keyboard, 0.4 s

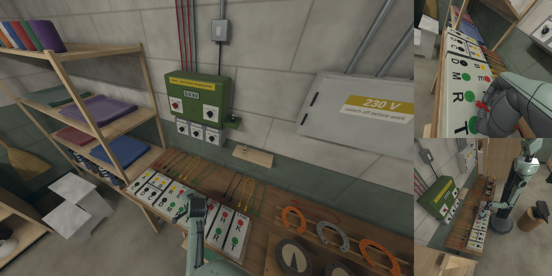R -100 788 371, 2 100 0, -37 0 93, 4, tips 22 39 129, 24 73 131, 8 52 89, -14 48 80. Base. Head -62 38. Camera 839, 0 62 79, 100 0 0

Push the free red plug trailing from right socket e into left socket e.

> x4 thumb 0 3 0 index 1 -8 0
